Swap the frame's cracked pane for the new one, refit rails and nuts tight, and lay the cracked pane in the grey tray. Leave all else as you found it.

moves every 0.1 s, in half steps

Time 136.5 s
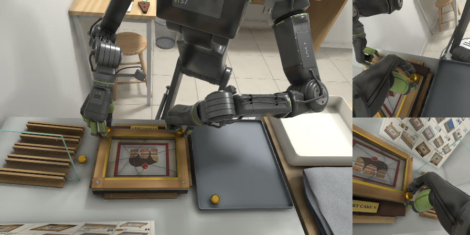C548 R454647365500600500470500405020t515529625i524563626m506564626r490540565l478539559e437626457 L511647367500600500576500435019t515469625i524434626m506436625r490460566l479461560e596609373

R502500502502470502500t501511497i499496498m500497498r500500499l500500499 L501500504500470500500t501490496i499506498m500504498r500500497l500500498
R500502502502416500500t502516494i499493497m500495497r500500497l501500497 L503500504500416498500t502483494i499508497m500505497l501500497
R498500502500390498500t503518494i499491498m500494498 L503500504500390498500i499508498m500505498r500500497e557524554
R498498502500386498500m500494498r500500497l501501497e435448488 L501500504500386500500r500500497l501499497
R498498500500386498500t501516495i498491497r500500497 L501500504500386502500m500506498r500500497
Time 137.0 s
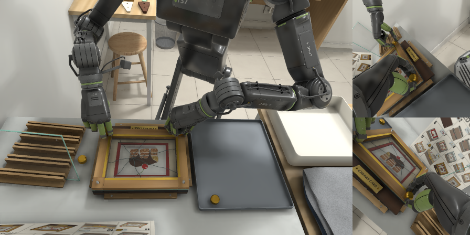C548 R454647366499600501539501408016t516532624i524563626m506563624r490540562l479540556e423617457 L511647367501600500600499499016t513467623i524436625m506437624r490460563l479461556e606613383

R500498500500388498500t500515495l500500498 L499500504500388500500r500500497l500500498e483560571
R500498500499386496500t500516495r500500497l500500498 L498500502500386500500t505485496r500499497l500500498
R500498500501384496500 L498500502500384500500
R500498500500410498500t500508498i499495499m500497499r500500499 L498500502500408500500t502492498i499504499m500503499r500500499
R500498500500458498500t500499500i500499500m500499500r500500502l500500501 L498500502500456500500t499500500i500499500m500499500r500501502l500500501
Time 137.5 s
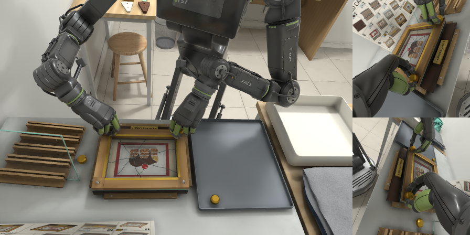C548 R454648365500600500599500483016t516532624i524563625m506563624r491540559l479540553e420606439 L511647368499600501555500583016t513468624i524436625m506438624r490459559l479460553e594629401

R502496502500518500500t500498500i500502500m500502500 L500500502498516498500t500502499i500497500m500497500
R502496502500574502500t499496500i500504500m500504500r500500501 L500498502498574498500t500503499i500495500m500495500r500500501
R500496502500606502500t499494500i500506500m500507500r500500502l500500502e491536579 L500496500500606500500t500503500i500495500m500495500
R501498504500614500500m500505501 L502496500500612502500i500497500m500497500
R503498504500612500500r500500502e518538560 L504494499500612502500m500499500
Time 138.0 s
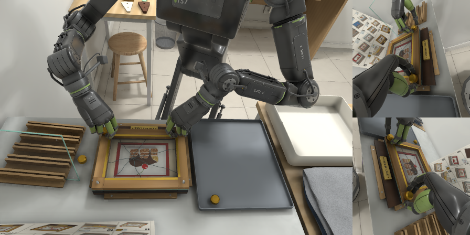C548 R454647366499600501568501427029t516525624i524569626m506569625r491540562l478540556e419613453 L511647368501600500594499534026t513473624i524431625m506432624r490460560l478460554e605618389

R502498502500612500500i499500500r500500502l500500502 L502494498500612502500t501501500r500500501l501500501e501446433
R504498499500612502500t499506500i499494500m501495500r499500504l500499503 L499496496500612502500t502496500i500504500m500503501r500500506l501501505
R502498502500616502500t499505500 L500498498500614502500
R502496502498598502500t500505500i500494500m500495500 L498496500500598502500i500504500m500504500
R502498502500552502500t500504500i500495500m500495500 L498496500500552502500t501497500i500505500m500505500
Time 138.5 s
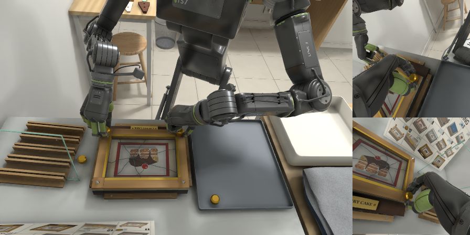C548 R454647365500600500474500404021t515529624i524564626m506565625r490540566l478539559e433625457 L511647367500600500578500437020t514470624i524434625m506435625r490460566l479461559e598608373

R500500502502496500500t501504499i500497499m500499499 L500498502500494500500t501500500i500501500m500501500
R500502502502436500500t501510497i499495498m500497498r500501498l501500498 L503500504500436498500t501493498i499504499m500502499r500499498l500499499
R501502504500398500500t502517494i499493497m500495497r500500497 L503500504500400500500t501487496i498506498m500505498r500500497l500500497e559520550
R498500502500386498500t501516495l501501497e433446499 L501500504500388500500t502485496i499507498m500507497r500500497l501500497
R498498502500386498500i499491498m500493498r500500497 L501500504500386500500t503485496i499508498m500508497r500500497l501500497
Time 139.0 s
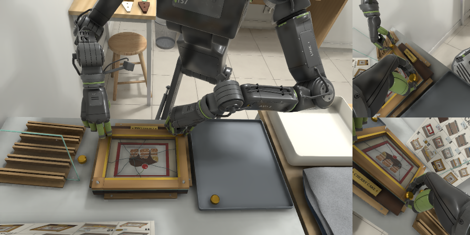C548 R454647366499600501520501402016t516532624i524563625m506563624r490540564l479539557e423617458 L511647367501600500598499479017t514468623i523435625m506436625r490460564l479461557e606611381

R500498500500386498500t500514496r500500497l501500498 L499500504500386500500r500500497e497556566
R500498500500386498500r500500497l500500498 L499500504500386500500m499508497r500500497l500500498
R500498500500384498500r500500497l500500498 L498500502500384500500r500500497l500500498
R500498500499394496500 L498500502500394500500
R500498502499436496500t499515495i498492497r500501497l500501498 L498500502498434500500t503485495m500506498r500499497l500499498
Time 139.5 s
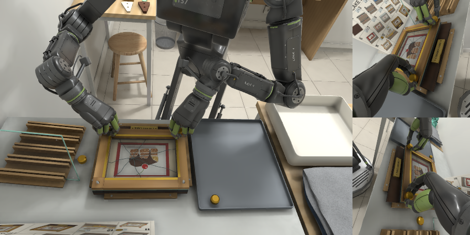C548 R454648365500600500598500478016t516531624i524562626m506563625r490540560l479540554e419606441 L511647368500600501559499581016t514468624i524436625m506438625r490460559l479461554e596627398

R500498502
hold
R500498502502498502500r500501499l500501498 L500500500r499499499l500499499
Rt500512497i498493498m500494498r500501499
R500498500500500500500t500509497i499494498m500495498r500501499 L500500500500498500500
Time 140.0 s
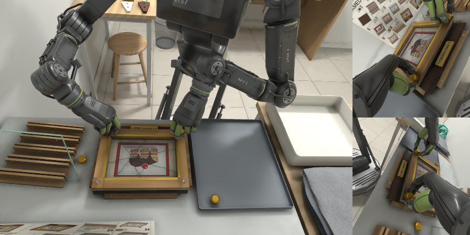C548 R454648366500600500599500489016t515532624i524562625m506563625r490541557l478542551e420605438 L511647368500600500551500586016t514468624i524436625m506437625r490459557l478459552e593629400

Rr500501499 Lr500499499l500499499
Rr500501499
Rt500507498i499496499m500497499 Lt503489497i499505499m500505498
R500498502500502500500t500502500i499499500m500499500 L500500500500502500500t501497499i500501499m500501499l500501500
R500498502500514500500t500499500i500501500m500501500r500499501 L500500500500516500500t500501500i500499500m500499500r500501501l500501501
R500498502500556502500t500497500i500503500m500503500 L500498500500558500500t500503500i500497500m500496500
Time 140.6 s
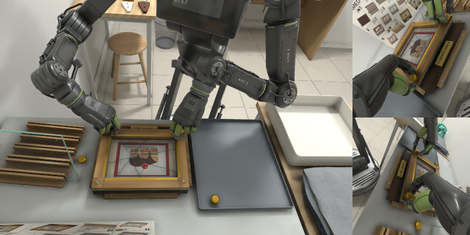C548 R454647365500600500599500484019t515530624i524564626m506564625r490542556l478542551e420606439 L511647368500600501554500584018t514470624i524436625m506437624r490458556l478459551e595628400

R500498502500598502500t500495500i500506500m500505500l500500501 L500496500500596500500t500505500i500495500m500494500
R502496502500612502500t500494500i499506499m500505500r500499502l500500503e499538580 L502494502498610500500t501506500i500494500m500494500r500502503l500500503
R505496503500612500500t500496500i499504499r500499506l500499503e529556566 L502494502498614502500i500497500r500501506
R505498503500610500500i500501500r500499505l501498505 L502496498500612502500l501501503e513440432
R502500502500612502500t500505500i500497500m500496500r500500507l501498507e556554526 L501498496500612502500t500495500i500504500m500504500r500500506l501502506
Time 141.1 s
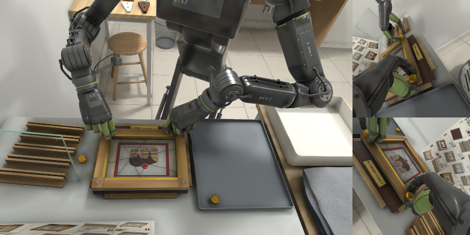C548 R454647366500600501541501409031t515524624i524570625m506569625r490540562l478541554e422617457 L511647368501600500600499501031t515476624i524430625m506430625r490460562l478459555e607612382

R502498500500614502500t500504500i500490500 L500496498500614502500t500495500m500509500r500500504
R502498502498610502500t500504500i500496500m500496500 L498496500502610502500i500504500m500504500
R500498502498572502500t500503500i500496500m500495500 L498496500502572502500t500497500i500504500m500504500
R502500502500520502500i500501500 L500498502500518502500t500497500i500505500m500498500
R502500502502458502500t500499500m500501500 L501500504500458500500i499500500
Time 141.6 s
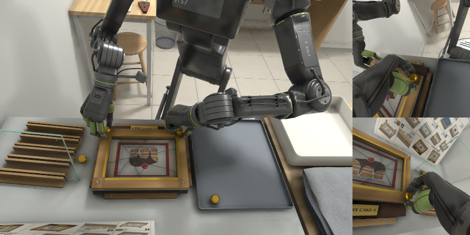C548 R454647365500600499469500405020t515528624i524564625m506562625r490540566l479539560e437626456 L510647367499600500575501434020t515470624i524435626m506436625r490460566l478461560e597606371

R500500502502408500500t500504499i500498500m500500499r500500499l500500499 L503500504500410498500t500501500i499502499m500500501e555518542
R498500502502388498500t501508498i499496499m500497498r500500497l500500497 L501500504500390500500t501497499i499503499m500504499r500500499l501500499e549538564
R498498502500386498500t501510498i499495499l501500497 L501498504500386500500t501492498i500506499m500506498r500500497l501500497e527554574
R498498500500388498500m500496499r500500497e460454465 L500498502500388500500t501490498i500506499m500506498
R498498500499388496500t499509498i499495499m500495499r500500497l501501498 L500498502500388500500t501491498r500500497l501500497
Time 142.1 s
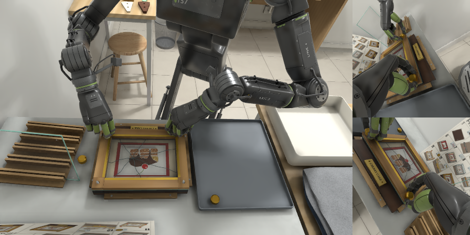C548 R454648366499600501560501420018t517531624i523564625m506564625r490540563l479539557e420614454 L511647368500600501597500524017t514469624i524437625m506436625r490460564l479461557e606617387

R500494500499386496500t498508498l500500498 L500496502500386500500t502491498i499505499m500506498r500500497l501500497
R500492500500384498500i499494498r500500497l500500498 L500494500500384498500r500500497
R502490500500416498500m499494498l500500498 L500492500500416498500r500500497l500500498
R502490500499464496500r499500497l500501498 L500492502498464500500t501490497r500499497l500500498
R502492500500490498500
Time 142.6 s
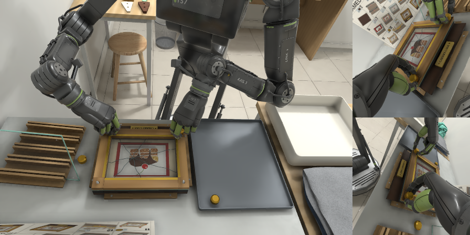C548 R454647365500600500599500487017t516531624i523563625m506563625r490540559l479540554e421606438 L511647368499600501550500587017t515469624i524437626m507437625r490460559l479461554e593630402

Rr500501498l500501498 Lr500499498l500499498
Rt498507498i500495499m500495498 Lt501491497m500504498
R500496502t499503499i500498499m500498499 L500500502500502498500t500496499i499502499m500502499l501500500
R500500502500504500500t500499500i500501500m500501500r500499501l500499501 L500502502500506498500t500501500i500499500m500499500r500500501l500501501
R500500502500540502500t500498500i499503500m500503500 L500500500500540500500t500503500i500497500m500497500
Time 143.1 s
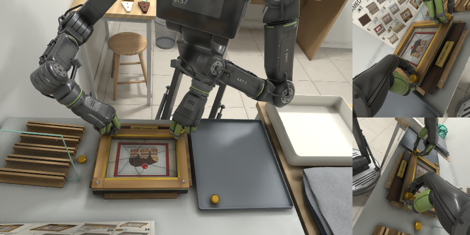C548 R454647365500600500599500488018t516530624i524563625m506563625r490541557l478541552e421606438 L511647368500600500551500586018t515470624i524437625m507437625r490459557l479460552e593630402

R500500502500584502500t500496500i499505500m500505500l500500501 L502498500500584500500t500504500i500495500m500495500
R502498502500608502500t500496500i500504500 L502498502500608500500t500506500i500494500m500495500r500500502l500500502
R502498502500612502500e504538573 L502496502500614502500
R503498504500612500500t500498500m500502500r500500502l500500502 L504496499500612502500t500502500r499499504l500500504e527438429
R503498504500612500500t499499500i500501500r500500504l500500503 L504498497502612502500r500500504
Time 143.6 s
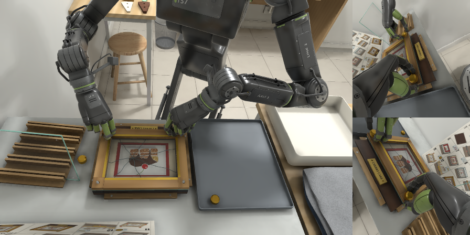C548 R454647366500600501548501412028t516525624i523569625m506569625r490540559l478541553e420615456 L511647368501600499600499509031t515476624i524430626m507430625r490459561l478461555e607614384

R504498501498614502500t499505500i500496500m501495500r500500507l501498506e562552512 L500498498502614502500t500495500i499506500m500505500r500501505l501500504
R502498502500616502500t499504500m501495500 L500496498500616502500e441476446
R502498502500590500500t500504500i500496500m500495500 L500496500500590502500t500496500i500506500m500505500r500500502
R502500502500542502500t500499500i500496500m500495500 L500496502502542502500t500496500i500501499m500505500l500500501
R503502504502482502500t500501500i501500500m500499500 L500498502500482500500m500501500
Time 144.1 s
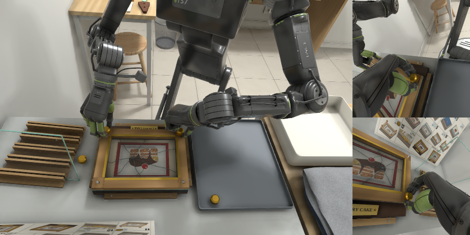C548 R454647365500600500468500405021t515528624i523564625m506563625r490540566l479539559e435625456 L510647367500600500574500432021t515471624i524435626m507436626r490460566l479461559e596608372

R501502504502426500500t500505499i500499500m500499499r500500499l500500499 L503502504500424498500t500496500
R501500504500394500500t501510498i499498499m500497498r500500497l500500497 L503502504500394500500t500498500i500503500m500503499
R498498502500386498500t501511497i499496499m500495498l501500497 L501498504500388502500t501495498i499506499m500505498r500500498l500499498
R498498500499386496500t500508497i499495498r500500497 L501498504500388500500t502491497i499508498m499507497r500500497l501500497e520542559
R500498500499388496500t500509498i499493498m500494498r500500497l501501497e474458452 L501498504500388500500i499506499l501500497
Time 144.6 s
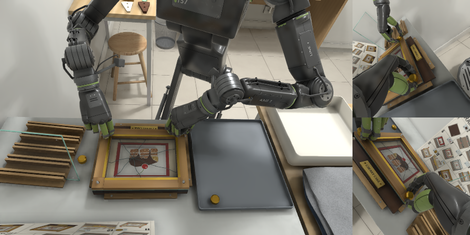C548 R454648366499600501554501416017t516531624i523564625m507563625r491540563l479539557e419613456 L511647368501600500599499515017t514469624i524436625m506437625r490460564l479461558e607614384

R500496500500386498500 L501496504500386500500t502490497r500500497l501500497
R500492500500384498500r500500497l500500498 L498494502500382500500r500500497
R500490502500400498500t499509498m499496499r500500497l500500498 L498492502500398500500r500500497l500500498
R502490502500444498500 L500490502498444500500m500505499r500500497l500500498
L500492502
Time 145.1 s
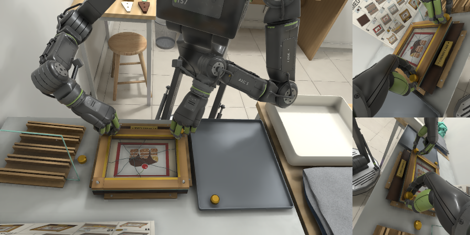C548 R454647365499600500599501486017t516531624i523564625m506562625r491540559l479540553e420605438 L511647368499600501552499585017t514469624i524437626m506438625r491460560l479461554e594629400

Rr499501499l500501499 Lr500499497l500499498
hold
R500496502t500506498i500496499m500497499 L500496502t501494499i500503499m500503499r500500499
R500500502500502500500t500501500i500499500m500499500r501499500l500499500 L500500502500502500500t500499500i500501500m500501500r500501501l500501501
R500502502500522500500t500498500i500502500m500502500 L500502502500522500500t500502500i500498500m500498500
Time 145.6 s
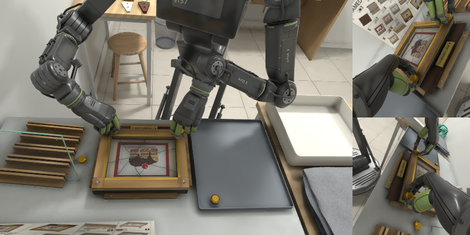C548 R454647365500600500599500488018t515530624i524564625m506562625r490540557l479540552e420605438 L511647368499600500551500586018t514470624i524437626m506438625r491460558l479460552e594629400

R500500502500566500500t500496500i500504500m500504500 L500500502500566500500t500503500i500496500m500496500r500500501
R500498502500602502500t500494500i500506500m500507500r500500502l501500502 L500498502500602500500t500505500i500493500m500492500r500500502l500500501
R503496504500612502500i500504500r499500503l501500503e501540577 L502496500500612500500t501505500i500495500l500500503
R505498503500612500500r499500503l500499503e530556561 L504496499500612502500t501503500r499499504
R502500502500612500500t500499500r499501505l500500505 L504498497500612502500r499500504e508444435
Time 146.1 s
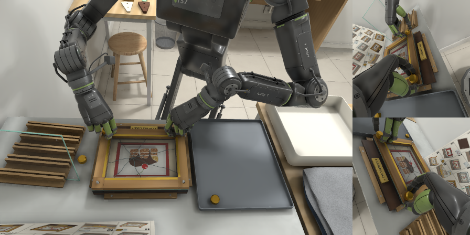C548 R454647366500600501555501417031t515524624i523570625m506569625r490539560l479539555e420614455 L511647368501600500598499517031t515476624i524430626m506430626r490460561l478461556e607614384

R502498502500612502500t500506500i500496500m501495500r500501506l500500505e558554523 L502498498500612502500t500494500i500506500m501505500r500500505l501500504
R502498502500614502500 L500496498500614502500t500495500
R502498502500606502500i500496500m500495500 L500496500500606502500t500495500i500506500m500506500
R500498502498562502500t500505500i500495500m500495500 L498498502502562502500t500496500i500501500m500505500l500500501
R500500502500508502500t501500500 L500498502502508500500
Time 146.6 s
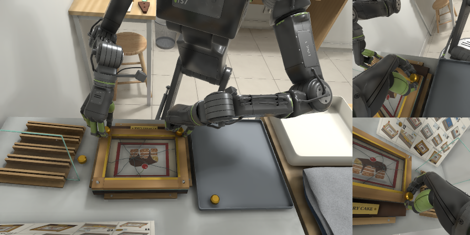C548 R454646365500600500468500405021t515528625i523565625m506563626r490540566l479539560e437626456 L510646367499600500574501433020t515470624i524434626m506436626r490460566l479461559e597606371

R500500502502446502500t501502499i500501500m500499499 L503500504500446498500t500500499i499504499m500501499
R500502502502402500500t501507498i500500499m500498498r500500499l500500499 L503502504500402498500t501496498i499506498m500503498r500500499l500500499e560518545
R501500504500388498500t500512497i500497499m500497498r500500497l500500497 L503500504500388500500t501492497i499507498m499505497r500500497l500500497e548542568
R500498502499388496500t500511497i499495499m500496499l501500497 L503500504500388500500t502490498m499506498l501500497e523556577
R500498500499386496500m500495498r500500497e463454458 L501500504500386500500r500500497
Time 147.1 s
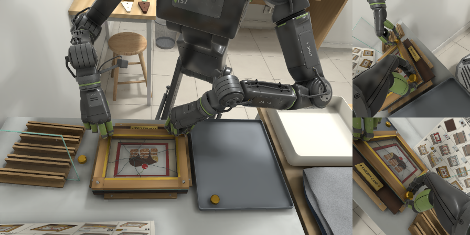C548 R454647366499600501546501411017t516531624i524564625m506563625r490540564l479539557e421615456 L511647368501600500600499506017t514469623i524437625m506437625r491460563l479461557e606614384

R500498500500388498500i499495498m500494498r500500497l501501498 L500498502500386500500r500500497l501499498
R502494500500386498500i499494498l500500498 L500496502500384500500l500500498
R502492502500388498500t499509498r500500497l500500498 L500494502500386500500r500500497l500500498
R502490502500426498500r500500497l500500498 L500492502498424500500l500500498
R500490502500472498500 L500492502498470500500t502490497r499500497l500499498
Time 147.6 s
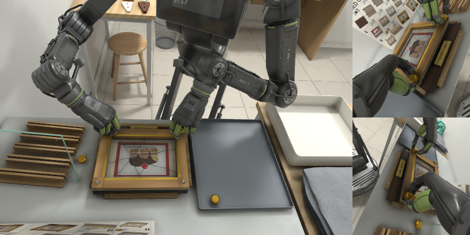C548 R454647365500600501599500487017t516531624i524564625m506562625r491540560l479540554e420606438 L511647368500600501553499585017t515470624i524437625m506438625r491460559l479460554e593629401

Rt499510497i499495499m500495498r500501497l500501498 L500494502498494500500
hold
Rt499508498i500496499m500496498 Lt501492498i499504499m500503499r500499499l500499499
R502498502t500503499i500499499m500498499r500500501 L500500502t501497500i500502500m500501500l500500499
R502502502500508500500t500499500i500501500m500501500l500499501 L500502502500508500500t500501500i500499500m500499500r500500501l500500501
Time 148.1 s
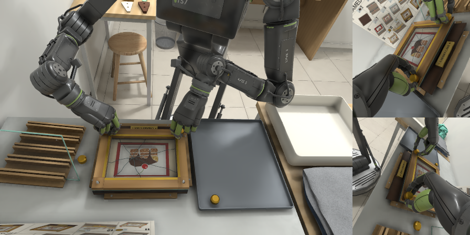C548 R454647365500600500599500488017t515531624i524564625m506563625r491541557l479541552e421606438 L511647368500600501550500586017t515470624i524437625m506438625r490460557l478459552e593630402

R500500502500548502500t500497500i500503500m500503500r500499501 L500502502500548500500t500503500i500497500m500497500r500501501
R500498502500592502500t500496500i500505500m500505500 L500500502500592500500t500505500i500495500m500495500
R501498504500608502500t500494500i500506500m500506500r500500502l500500503 L502496500498608500500t500505500i500495500m500493500r500500502l501501502
R503498504500608502500t500496500i500503500r500500502e505536568 L504494499500608502500m500495500r500501503l501501504
R502498502498608500500r499501504l501499503 L504496499500608502500r500499505e521440433
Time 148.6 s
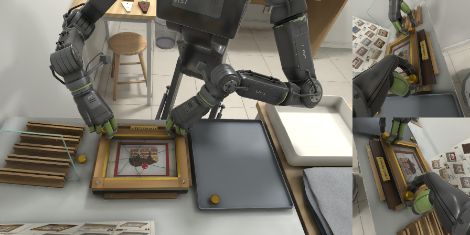C548 R454647366499600501563501423030t515524624i524570625m506569625r491540560l478540555e419612454 L511647368501600500596499527030t514476624i524431625m506431625r490461560l479460555e606617387

R504498501498610500500t500503500m500499500r500499505l501499505 L502498498500610502500t501498500i500501500m501501500r500500504l500501504
R502498502500614500500t500506500i500491500m500495500r500500505e563554510 L500498498500614502500t501494500i500505500m501505500r500499504
R502498502500616502500m500495500 L500496498500616502500t501495500i500505500l500500502e438476445
R502498502500586502500t500505500i500496500m500495500 L500496500502586502500t500496500i500505500m500505500
R502498502500536502500t500500499m500499500 Lt500496500i500501500m500505500
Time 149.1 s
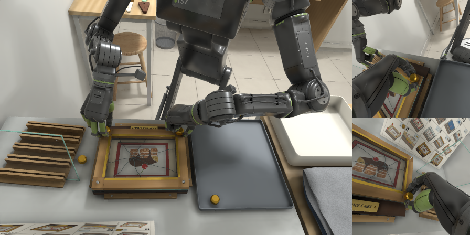C548 R454646365501600500471500404020t515529625i524563625m506565625r490540566l479539560e434625456 L510647367500600500576500435021t515471624i524435626m507435625r490460566l478461559e597608373

R500502502502476502500t501505498i499499499m500499499l500501499 L502498502500476500500
R500502502502420500500t501509497i499496499m500497498r500500497l500500497 L503500504500420498500t500499499i499503499m500501499
R498500502500392498500t501508498 L503502504500392498500t501496498i499506498m499503498r500500499l500500499
R498498502500386498500t499508498r500500497l501500497 L503500504500388500500t502491497i499507498m499505497r500500497l501500497e544530557
R498498500500388498500t499509498i499495499m500496499r500500497l501501497 L500500502500388502500t502490498m500506498
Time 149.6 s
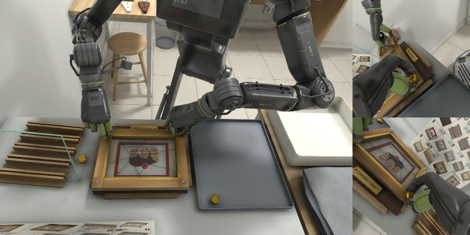C548 R454647366499600501537501407018t516531623i524563625m506564625r491540563l479539557e421616457 L511647368501600500600499496018t515469623i524436625m506436625r490460564l479461558e606612381

R498498500500390498500 L500500502500390500500r500500497l501499497
R500496500499390496500t498508498r499500497l500500498 L500498502500390500500r500500497
R500494500499386496500r499500497l500500498 L500496502500386500500r500500497l500500498
R500492500499400496500 L500492502498398500500t502490497r500500497l500500498
R500490500500444498500r500501498l500501498 L500492502498442500500
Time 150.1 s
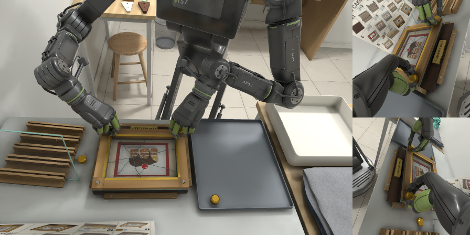C548 R454647366500600500598500481017t516531624i523563625m506564625r490540559l479540553e419605440 L511647368500600501557499582018t515470624i524437625m507437625r490460560l479460554e595628398

R502492500 Li499504499r500499497l500499498
R502492500
Rt498507498m500495498r500501499l500501499
R502494500t499504499i500497499m500497499 L500496500t501494499i500503500m500503499l500500499
R502498500500502500500t500501500i500499500m500499500r500499500l500499500 L500502500500502500500t500499500i500501500m500501500r500500501l500500501
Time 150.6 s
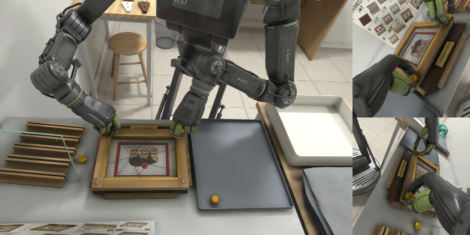C548 R454647366500600501599500488018t516531624i524563625m506564625r490542557l478541551e419605438 L511647368500600500550500586018t515470624i524437625m507437625r491459557l478459552e593629400

R502502500500522500500t500498500i500502500m500502500r500499501l500499501 L500502500500522500500t500502500i500498500m500498500
R500500502500566500500t500497500i500504500m500504500 L502500502500566500500t500503500i500495500m500496500
R501498504500600502500t500496500i499505500m500505500e489532580 L502498502500600500500t500504500i500495500m500495500
R503498504500610502500e511548577 L502496500500612500500m500495500r500501501
R503498504500612500500t500498500i500503500r500500502l501500502e531556563 L504496499500614502500i500498500r500500503l501502503e535432430
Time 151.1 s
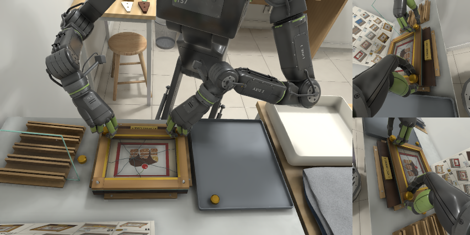C548 R454647365499600501579501438026t516527624i523568626m506569625r490541558l478540552e419611452 L510647368501600500588499548027t515474624i524432625m507432625r491459558l478459553e605617388

R503500504500612500500t499498500r500498503 L504498499500612502500r500500504l500501504
R502498502500612502500t499504500i501494500m500495500r500500508l501499507 L502496498500610502500t500494500i500505500m500505500r499500507l500501506
R502498502500614502500i500494500e575554499 L500496498500614502500e450472445
R502500502500606502500i500494500m500495500 L498496500500606502500i500506500m500505500
R502500502500562502500t500503500i500496500m500495500 L498498502502562502500i500502500
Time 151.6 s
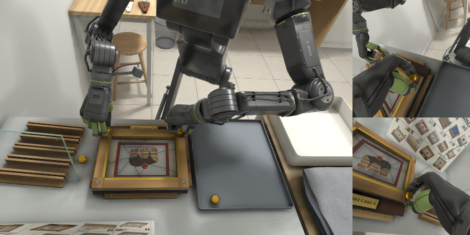C548 R454646365501600500476500403021t515529624i524564626m506565625r490540566l479539560e435625457 L511646367500600500579500439020t515470624i524435626m507435625r490460566l478461560e598607372

R502500502500508502500t500501500i500498500m500499500 L500500502502508500500t501497499i499503499m499502499r500500499l501500499
R501502504502448502500t501506499i499497499m500498499r500500498l500500499 L502500502500446500500t501492497i499505498m499503498r500500497l501500497
R501502504502402500500t501510497i499496498m500498498r500500497l500500497 L503502504500402498500t501490497i499506498m500504498
R501500504500386500500t501508498i499497499l501500497 L503500506500388500500r500500497l501500497e547538564
R498498502500386498500t500508498i499496499m500496499r500500497 L501500504500388500500i499506498m500504499r500500497e523556577
